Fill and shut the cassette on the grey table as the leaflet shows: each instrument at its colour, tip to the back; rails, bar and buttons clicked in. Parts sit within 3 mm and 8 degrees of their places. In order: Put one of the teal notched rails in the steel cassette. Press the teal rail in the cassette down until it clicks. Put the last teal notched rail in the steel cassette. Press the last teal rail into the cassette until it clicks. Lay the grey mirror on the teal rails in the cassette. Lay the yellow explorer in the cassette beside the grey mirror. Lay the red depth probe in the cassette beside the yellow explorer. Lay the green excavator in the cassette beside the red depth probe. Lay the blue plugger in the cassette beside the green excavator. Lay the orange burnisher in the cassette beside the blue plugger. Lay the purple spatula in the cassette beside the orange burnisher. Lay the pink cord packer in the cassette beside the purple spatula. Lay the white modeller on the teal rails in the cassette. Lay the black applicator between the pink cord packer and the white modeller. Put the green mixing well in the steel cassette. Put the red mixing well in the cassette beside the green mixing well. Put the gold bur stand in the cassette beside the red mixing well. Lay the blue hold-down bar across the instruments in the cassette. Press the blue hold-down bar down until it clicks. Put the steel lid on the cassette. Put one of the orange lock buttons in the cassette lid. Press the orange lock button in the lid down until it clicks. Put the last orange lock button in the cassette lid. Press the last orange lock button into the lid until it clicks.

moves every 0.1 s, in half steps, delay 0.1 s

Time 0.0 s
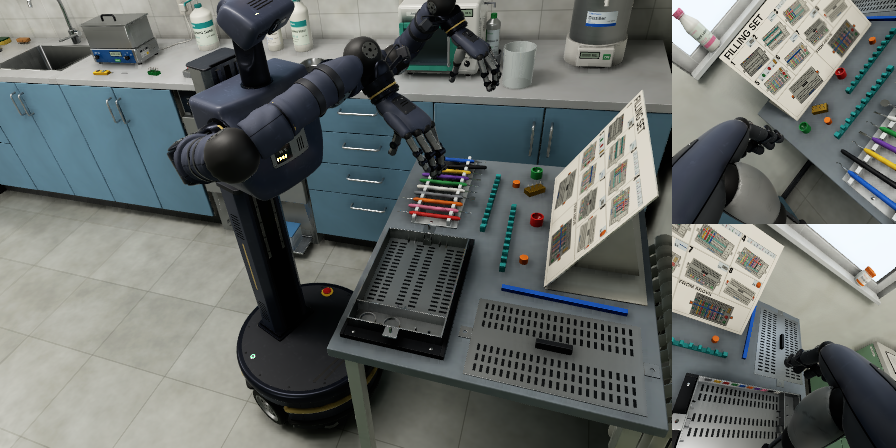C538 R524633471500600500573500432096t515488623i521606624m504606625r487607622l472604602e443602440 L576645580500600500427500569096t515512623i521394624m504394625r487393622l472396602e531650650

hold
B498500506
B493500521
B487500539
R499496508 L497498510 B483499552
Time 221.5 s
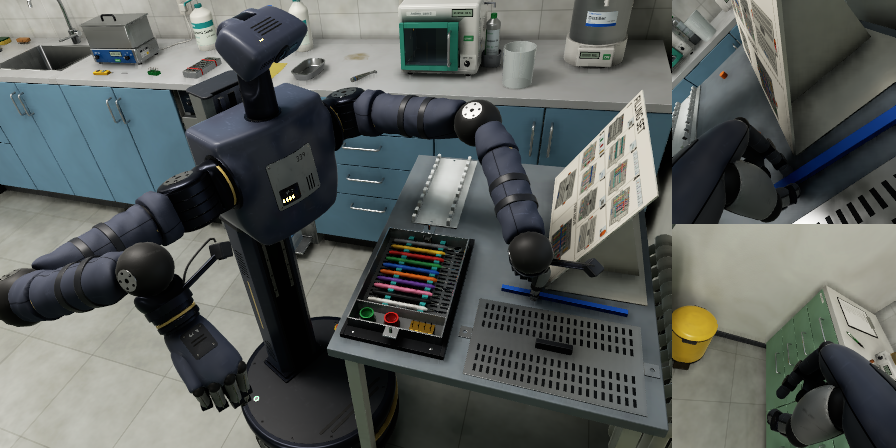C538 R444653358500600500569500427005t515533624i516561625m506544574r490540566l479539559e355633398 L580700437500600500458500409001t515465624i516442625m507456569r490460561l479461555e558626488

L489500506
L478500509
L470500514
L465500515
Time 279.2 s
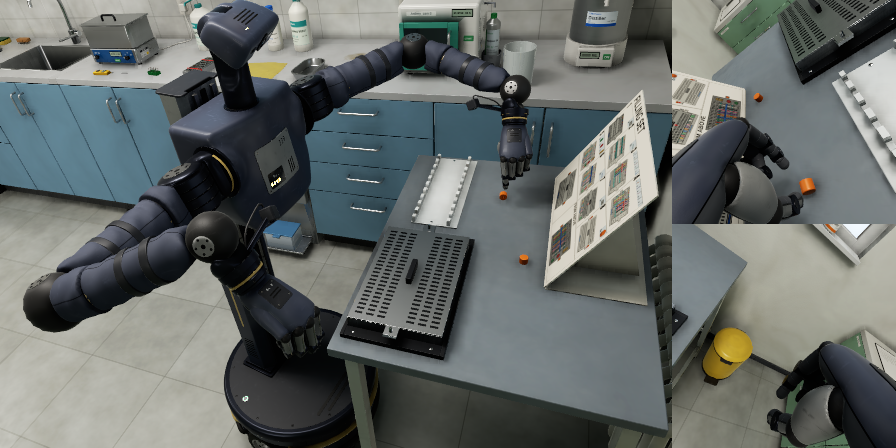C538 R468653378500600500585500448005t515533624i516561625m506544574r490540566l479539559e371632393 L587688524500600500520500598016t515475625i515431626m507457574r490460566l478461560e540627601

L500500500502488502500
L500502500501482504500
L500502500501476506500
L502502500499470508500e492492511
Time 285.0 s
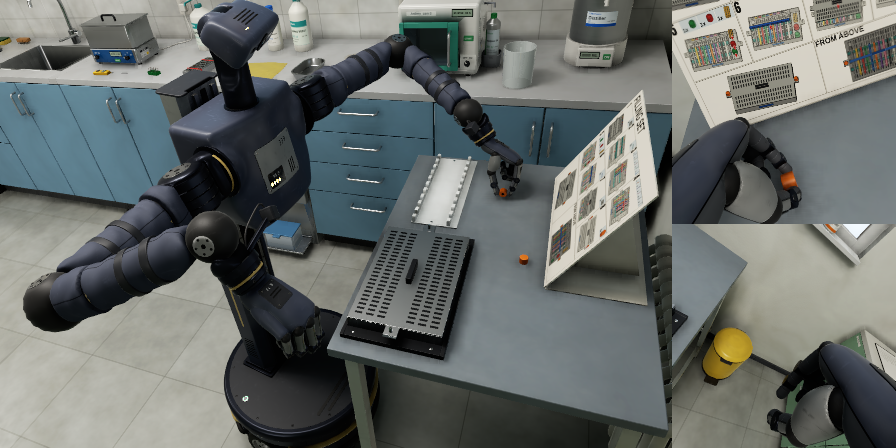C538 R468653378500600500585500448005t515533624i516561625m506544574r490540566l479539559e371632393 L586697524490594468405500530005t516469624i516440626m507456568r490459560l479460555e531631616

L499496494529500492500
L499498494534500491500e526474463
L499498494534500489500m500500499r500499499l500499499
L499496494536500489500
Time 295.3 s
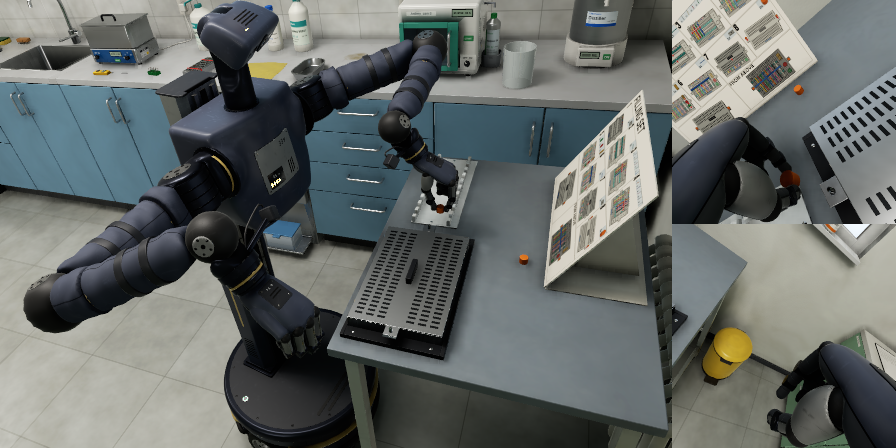C538 R468653378500600500585500447005t515533624i516561625m506544574r490540566l479539559e371633393 L538682494500600500407500536004t515467625i515439626m506456565r490458558l479459552e548618575

L478516487
L491518495
L498512500
hold
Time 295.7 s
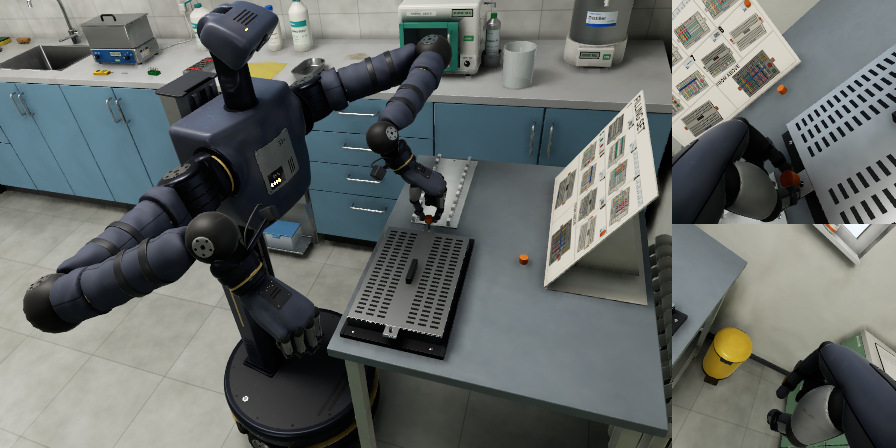C538 R468653378500600500585500448005t515533624i516561625m506544574r490540566l479539559e371633393 L532686490500600500407500537004t515467625i515439626m506456565r490458558l479459552e549619568

hold
hold
L502502500
L502506500
L502506500
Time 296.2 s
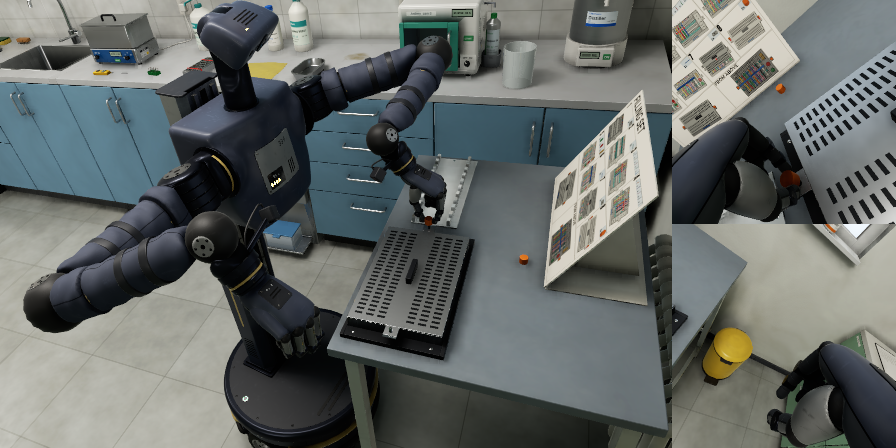C538 R468653378500600500585500448005t515533624i516561625m506544574r490540566l479539559e371633393 L533687490499600500407499537004t515467625i515439626m506456565r490458558l479459552e549619568

L500506500
L500508502
L500508502
hold
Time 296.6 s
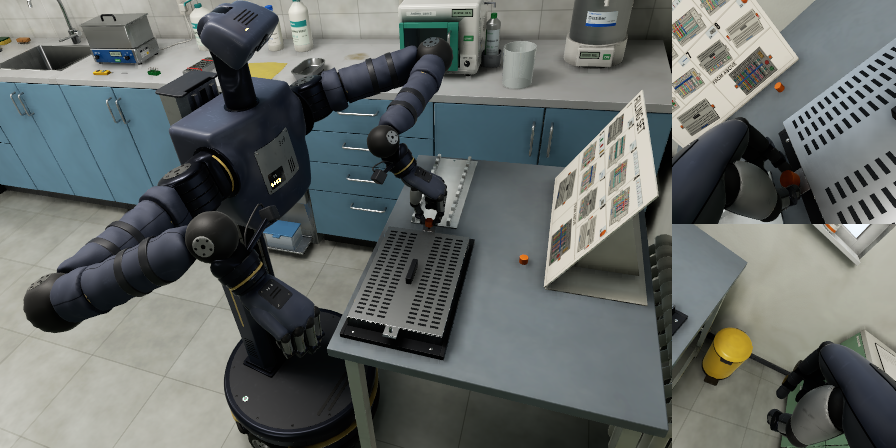C538 R468653378500600500585500447005t515533624i516561625m506544574r490540566l479539559e371633393 L533688490499600500407500537004t515466625i515439626m506456565r490458558l479459552e549620568

hold
hold
L500504500t500492498i502509498
L500508500
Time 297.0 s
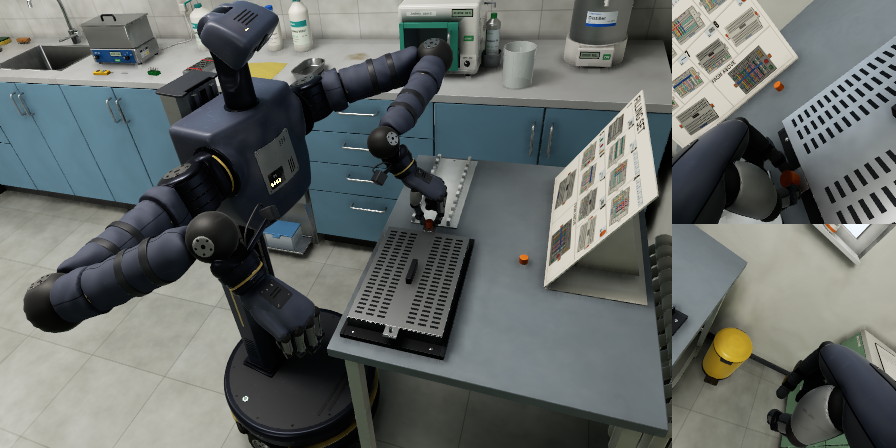C538 R468653378500600500585500447005t515533624i516561625m506544574r490540566l479539559e371633393 L533689490499600500407500537004t515466625i515438626m506456565r490458558l479459552e549621567

hold
hold
hold
Lt500496499i500505499
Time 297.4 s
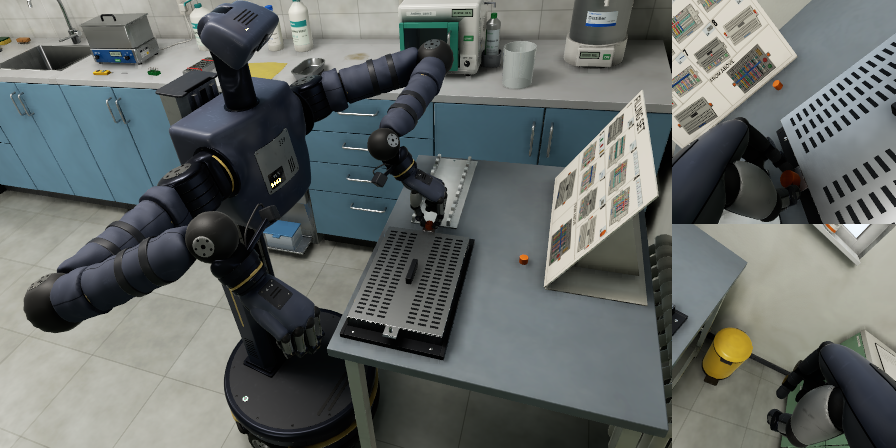C538 R468653378500600500585500448005t515533624i516561625m506544574r490540566l479539559e371633393 L533690490499600500407499537004t515467625i516439626m506456565r490458558l479459552e549621567

Lt501500500i500501500
Lt500502500i500499500
Lt500503500i500497500
Lt500504500i500496500
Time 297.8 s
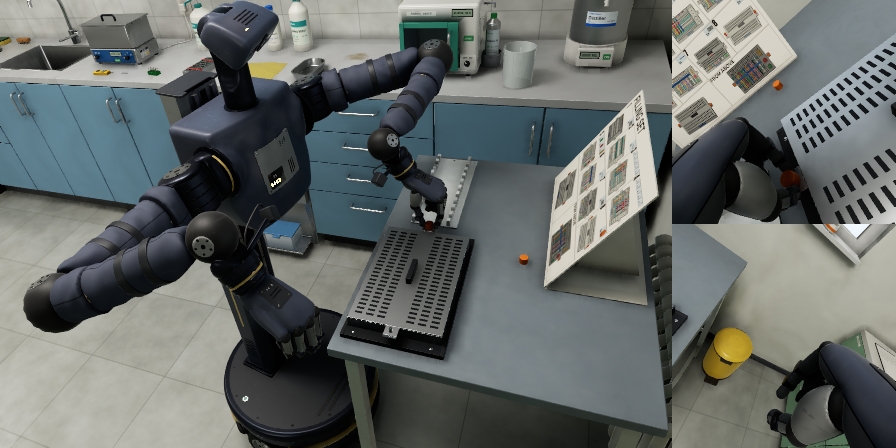C538 R468653378500600500585500448005t515533624i516561625m506544574r490540566l479539559e371633393 L533690490499600500407499537007t515468625i516437626m506456565r490458558l479459552e549621567

Lt500506499i500494499m500500502r500500502l500500502
Lt500504499i499497499m500499504r500502503l501502503
Lm500500504r500501506l500501505
Li499501500m500500504l500501504
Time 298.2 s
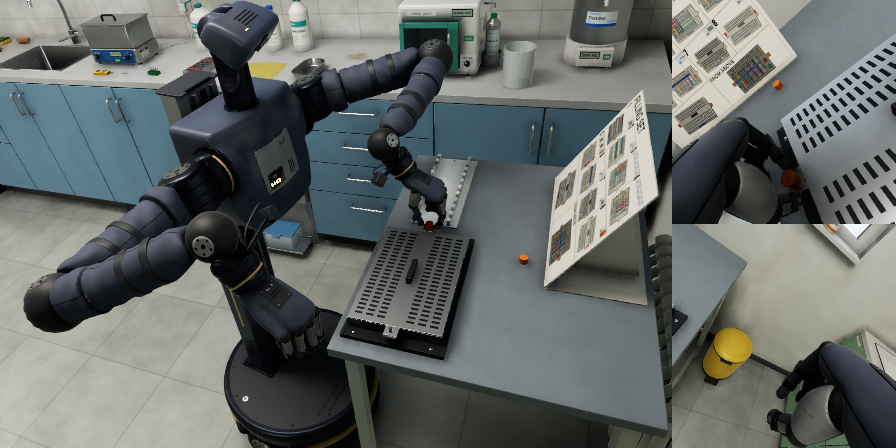C538 R468653378500600500585500448005t515533624i516561625m506544574r490540566l479539559e371633393 L533690490499600500407499537014t515473624i516432626m506455567r490459560l479460555e549621567

Lm500500503r500500504l500500503
L500494500
L500482500m500500502r500500502l501500502
L502476498m500500502
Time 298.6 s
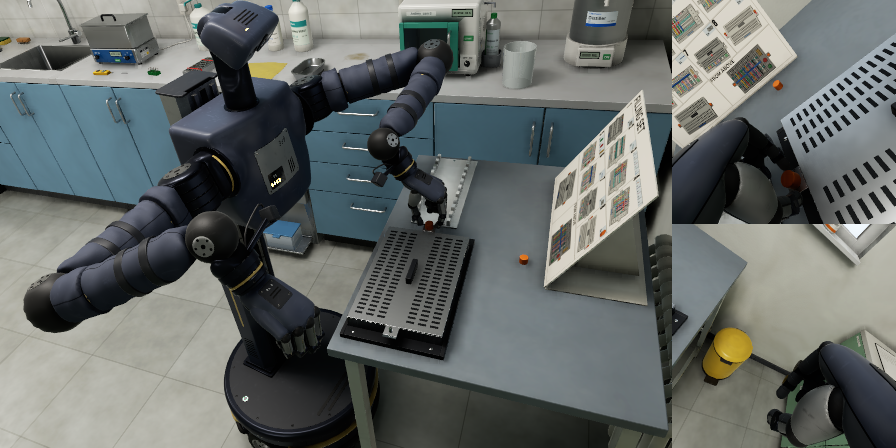C538 R468653378500600500585500448005t515533624i516561625m506544574r490540566l479539559e371633393 L533689490499600500407499537014t515473624i515433626m506456571r490460565l478461558e549620568

L511480495m500500502r500500501
L517490492m500500502
L522498491
L519502495
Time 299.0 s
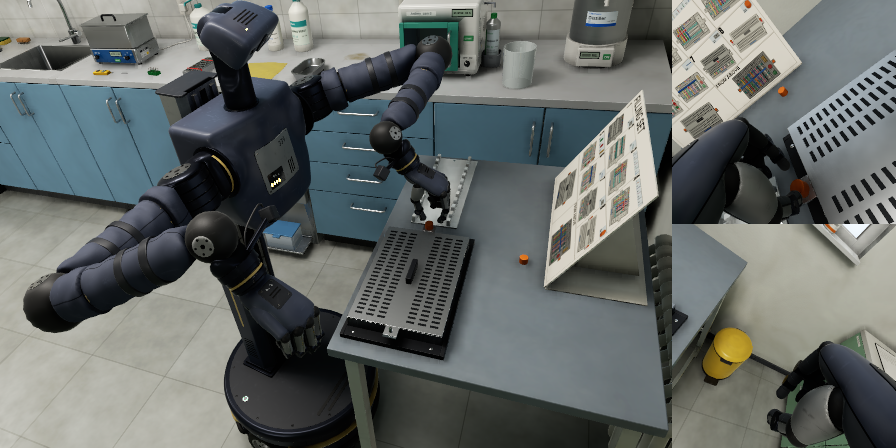C538 R468653378500600500585500448005t515533624i516561625m506544574r490540566l479539559e371633393 L535685489499600500407499537014t515473624i515433626m506456573r490460566l479461560e549619569

Lm500500501
L500500500
hold
hold
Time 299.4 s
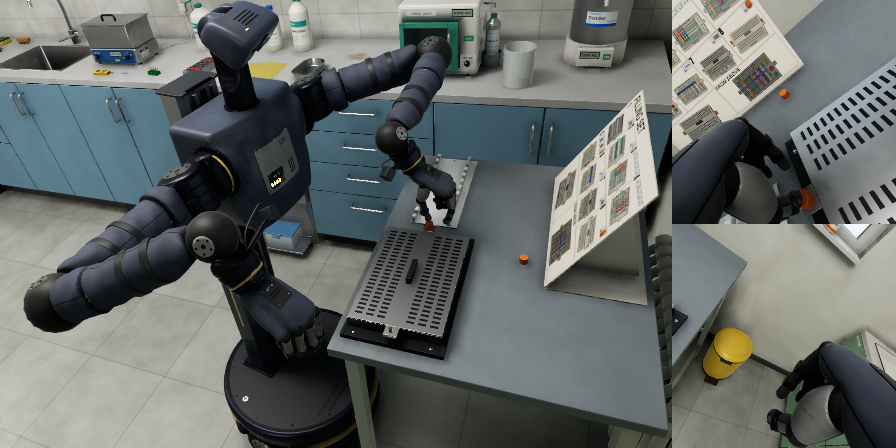C538 R468653378500600500585500448005t515533624i516561625m506544574r490540566l479539559e371633393 L537686488499600500407499537014t515473624i515433626m507456574r490460566l479461560e549620569

hold
L502504500
L502510498e501498496
L502514498
L500514500
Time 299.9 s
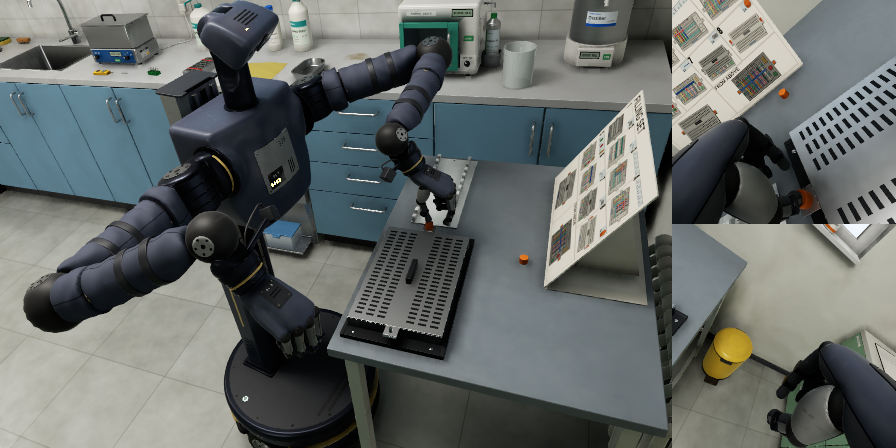C538 R468653378500600500585500448005t515533624i516561625m506544574r490540566l479539559e371632393 L537687488499600500407500537014t515474624i515433626m507456574r490460566l479461560e549619568

L500518502t501499501
L502522502
hold
L504524503
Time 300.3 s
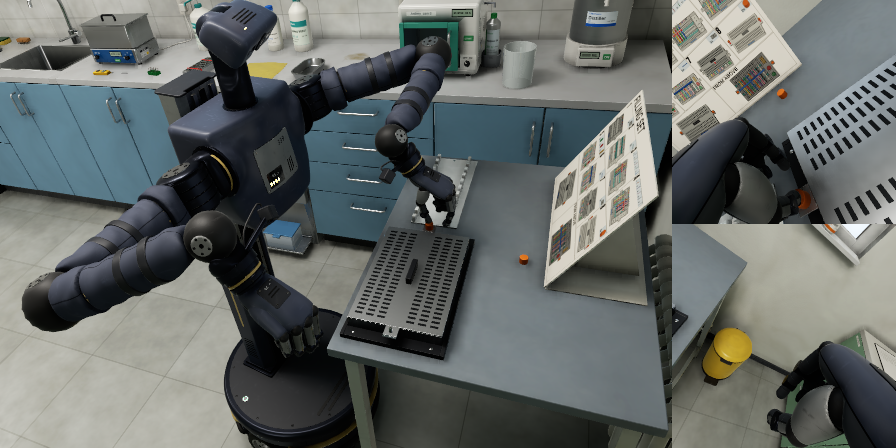C538 R467653378500600500585500448005t515533624i516561625m506544574r490540566l479539559e371632393 L537687487499600499407500537013t514472624i515433626m507456574r490460566l479461560e549620568

Lt502501501
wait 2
L504526503t503502502
L504530501
L504532503
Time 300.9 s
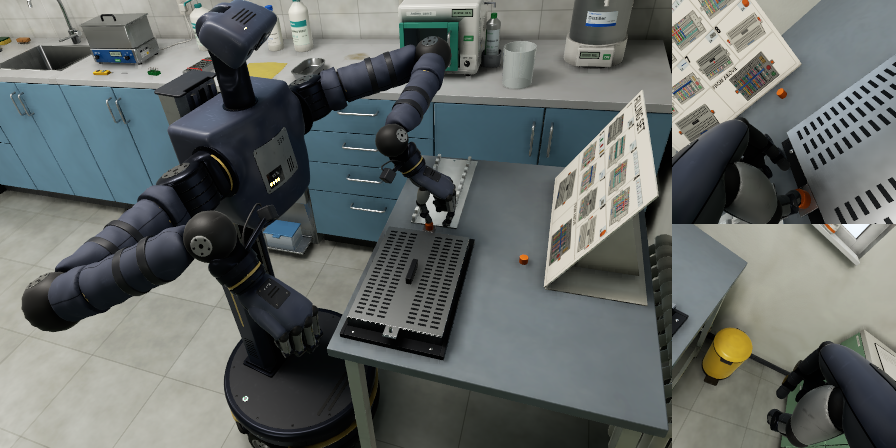C538 R467653378500600500585500448005t515533624i516561625m506544574r490540566l479539559e371632393 L537687487499600499407499537013t514472624i515433626m507456574r490460566l479461560e549620569

L502536502t504502501
hold
L504536503t505503501
hold
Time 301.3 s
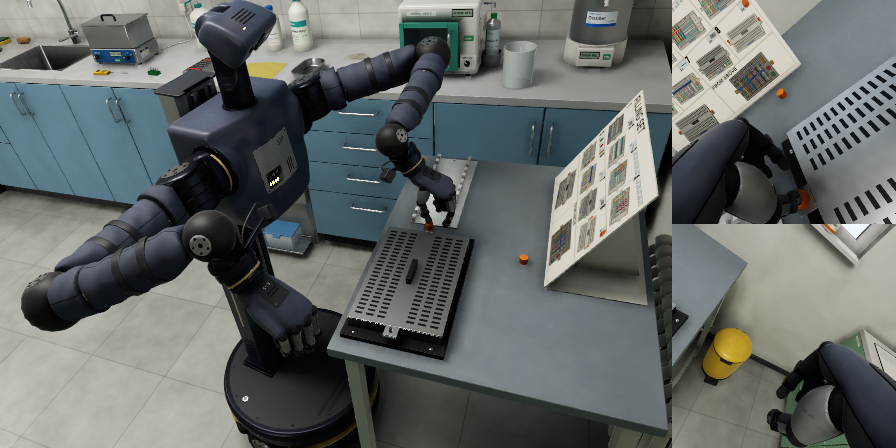C538 R467653378501600500585499448005t515533624i516561625m506544574r490540566l479539559e371632393 L537687487499600499407499537012t513472624i515433626m507456574r490460566l479461560e549620569

Lt506503501
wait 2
Lt507503502
hold
R510502499t500491500i499509500 L502528502
R518504505 L502516502
R530508514t500492500 L505494505t507504501
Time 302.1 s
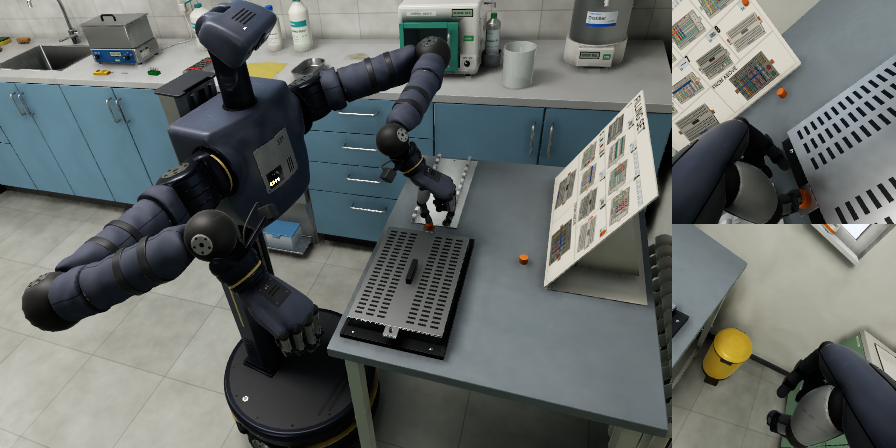C538 R468653379500600500585500448014t515527625i515567625m506544574r490540566l479539559e372632393 L537687488498600500407498537013t515472625i515433626m507456574r490460566l479461560e549620569

R542510528500498500500 L508468511501500496500
R556510543500494500500 L518444531499502496500t500501500e487470549
R569510554500492500500 L528438555498506498500t495498499
R580512564500490500500 L538444570500508500500
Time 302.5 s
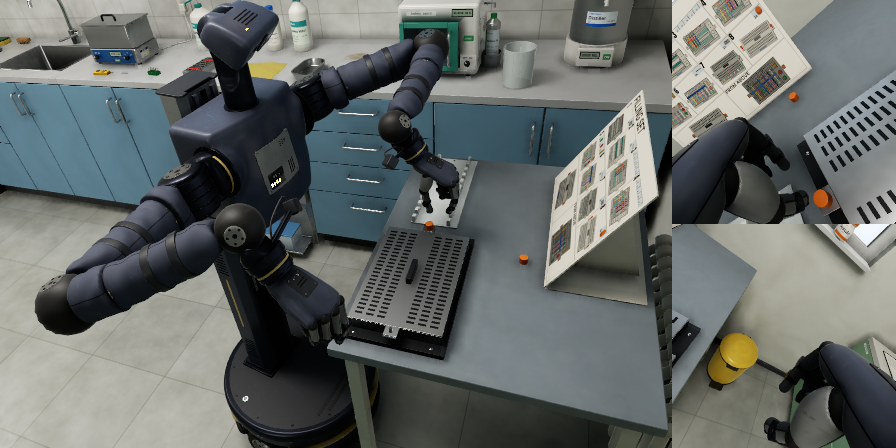C538 R480655387500600500587500451018t515524624i515570625m506544574r490540566l479539559e383629388 L541677494500600500408500539016t519475625i515433626m507456574r490460566l479461560e546616580

R588516565500490500500 L545450577500508500500t496498499
R588518563500490500500 L547456580500506500500
R584518563500488500500e590482491 L547460580500506500500
R582516562500488498500 L545462581500508500500
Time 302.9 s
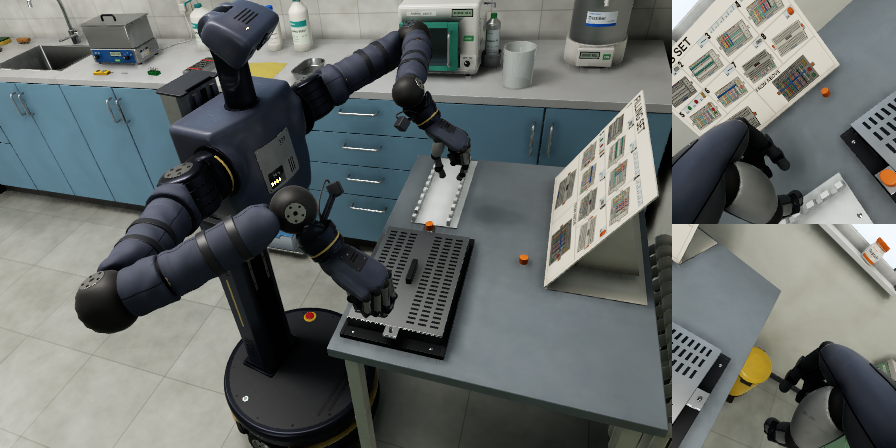C538 R500659402499600500591501458018t515523624i515570625m506544574r490540566l479539559e403626385 L552667512500600500410500544014t515473624i515433626m507456574r490460566l479461560e537619604

R584516563500490498500 L546464584500508500500e446528583
R586518563500490500500 L548468586502506500500e445524575
R586520563500488500500 L548470584502506500500
R584520563500488498500 L545472579500508500500
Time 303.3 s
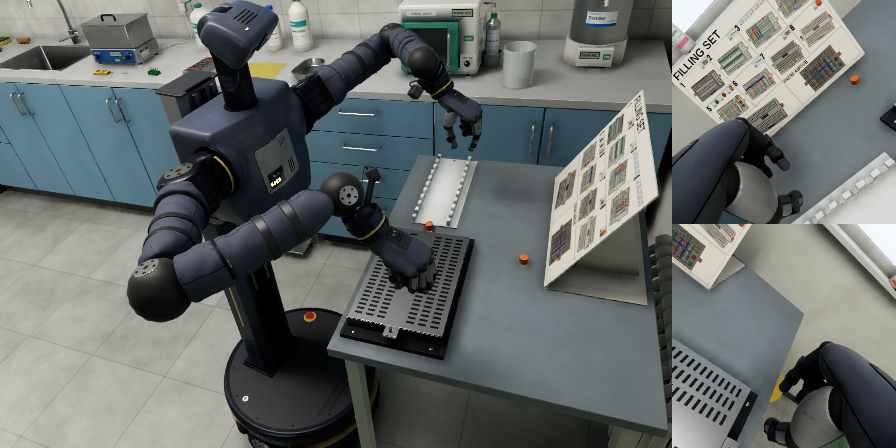C538 R516662414499600500594501465018t515523624i515570625m506544574r490540566l479539559e419624385 L561660528500600500412500548014t515473624i515433626m507456574r490460566l479461560e528624618

R582518562500490498500 L542476575500508500500
R582518562498490498500e590500531 L535478564
R584520563498488498500e588500537 L529482551500502498500
R584522561500488498500e587506543 L523488538500502498500
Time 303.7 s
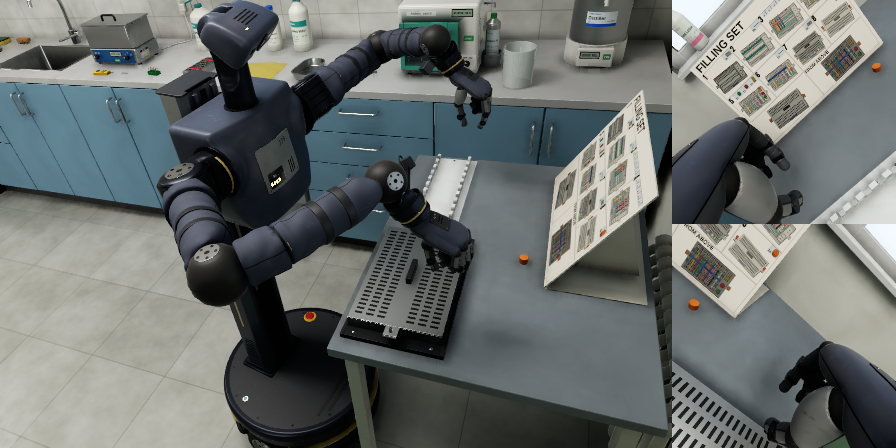C538 R535666428500600500596500473018t515523624i515570625m506544574r490540566l479539559e440625391 L569655543500600500415500552014t515473624i515433626m507456574r490460566l479461560e519630627

R584524561500490498500e580508546 L515492524
R584524561500490498500 L508496513
R582524562500488500500
R582526560500488500500 L500500500
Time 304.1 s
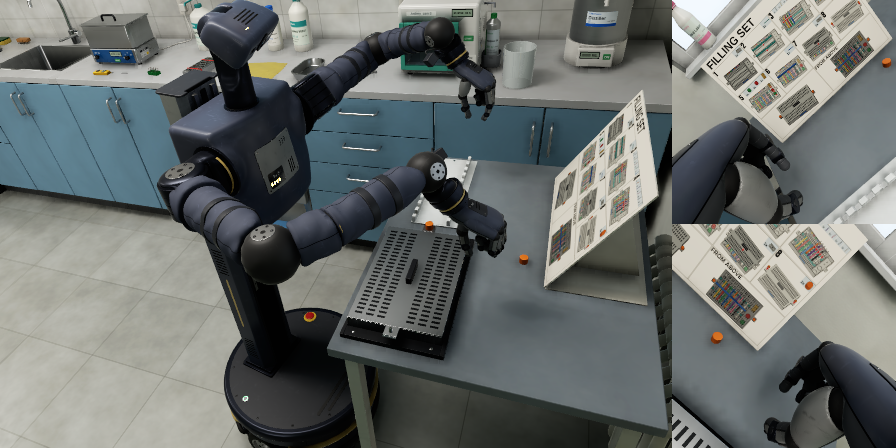C538 R554672442499600500598501481018t515523624i515570625m506544574r490540566l479539559e459626402 L573653548501600500415501553014t515473624i515433626m507456574r490460566l479461560e517632629

R582530560500490498500
R579532558500490498500
R575534555500490498500e556520575
R564534546500492498500e545516569
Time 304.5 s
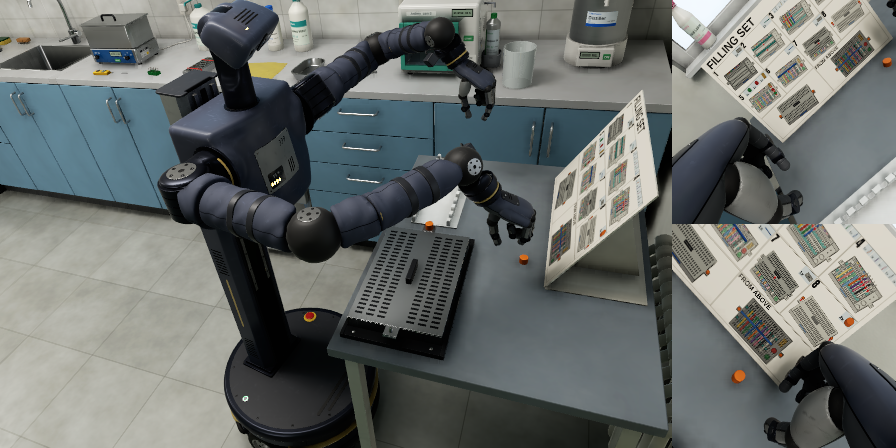C538 R572678455499600500599501490018t515523624i515570625m506544574r490540566l479539559e474631417 L573653548501600500415501553014t515473624i515433626m507456574r490460566l479461560e517632629

R550534533
R533532521498498498500
R517526510
R506520503
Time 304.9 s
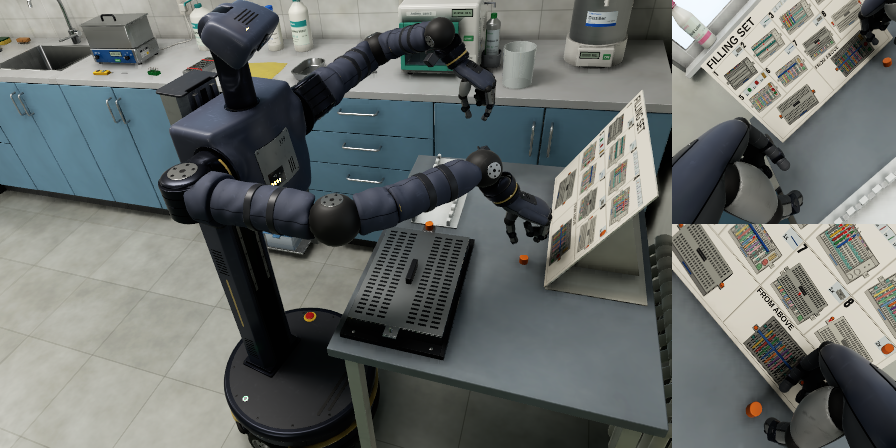C538 R582686463499600500600501493018t515523624i515570625m506544574r490540566l479539559e483636432 L573653548501600500415501553014t515473624i515433626m507456574r490460566l479461560e517632629

hold
hold
hold
hold
R500514500
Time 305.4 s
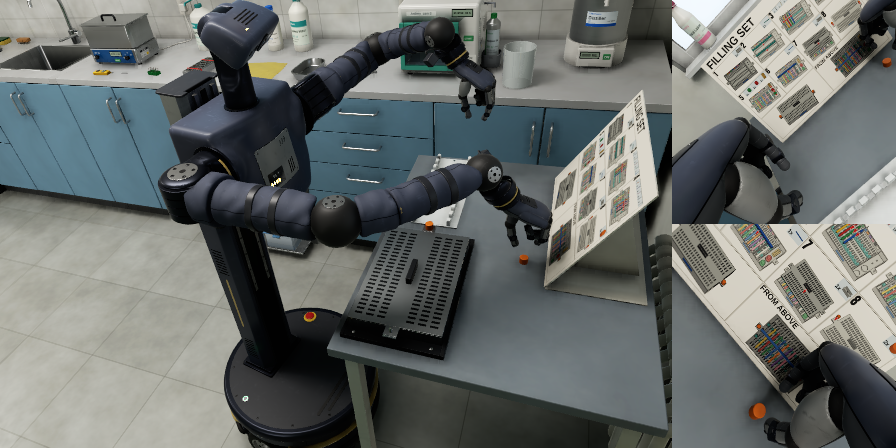C538 R582687463500600500600500493018t515523624i515570625m506544574r490540566l479539559e483637432 L573653548501600500415501553014t515473624i515433626m507456574r490460566l479461560e517632629

R500528502
R499534504
R500532502
R500530500
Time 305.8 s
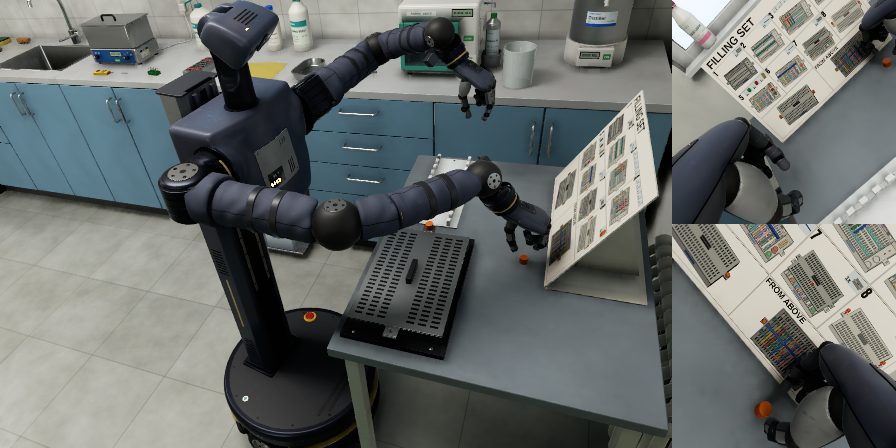C538 R582693463500600500600500493018t515523624i515570625m506544574r490540566l479539559e483640433 L573653548501600500415501553014t515473624i515433626m507456574r490460566l479461560e517632629

R500530500
R500524500
R500516500
R498510500
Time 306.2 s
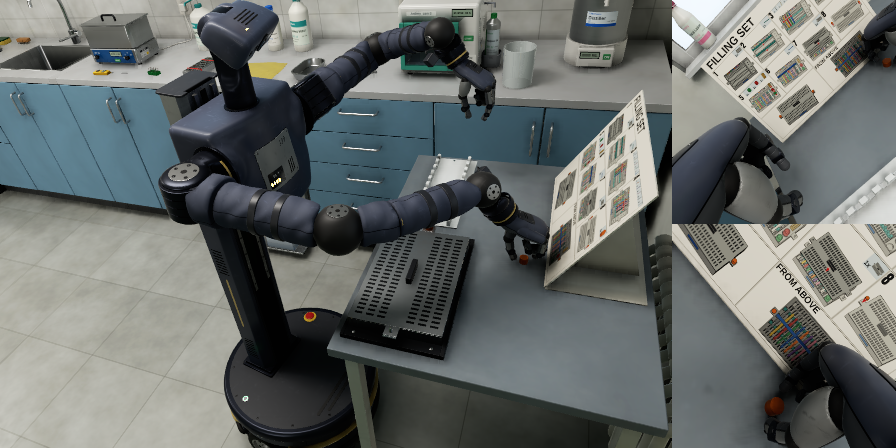C538 R582699463500600500600500493018t515523624i515570625m506544574r490540566l479539559e484643433 L573653548501600500415501553014t515473624i515433626m507456574r490460566l479461560e517632629

hold
hold
Rt500505500i500497500
Rt500506500i500496500
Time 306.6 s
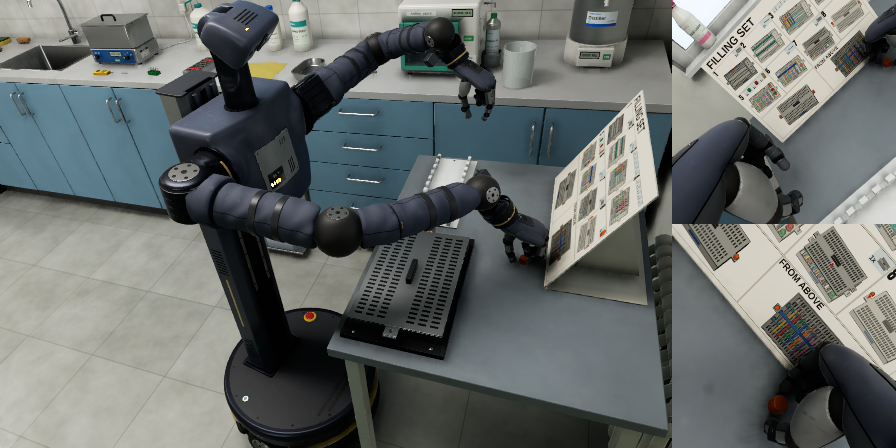C538 R582700463500600500600500493018t515524625i515570625m506543574r490540566l479539559e483644433 L572653548501600500415501553014t515473624i515433626m507456574r490460566l479461560e517632629

Rt500506500i500496500
Rt500505500i500496500
Rt500504500i500496500
Rt500504500i500496500
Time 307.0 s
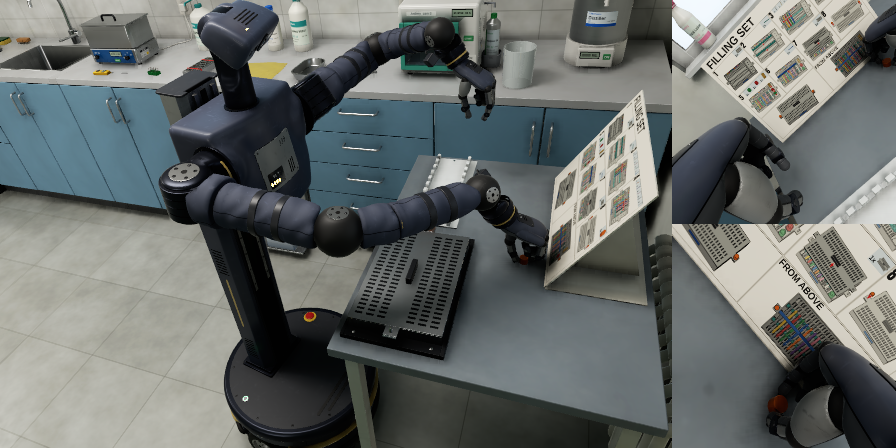C538 R582700463500600500600500493008t515531625i515565625m506543574r490540566l479539559e483644433 L573653548501600500415501553014t515473624i515433626m507456574r490460566l479461560e517632629

Rt500505500i500496500
Rt500501500
Rt500504499i500496499r500500499
Rt500507498i501493498m500500497r500500497l500500497
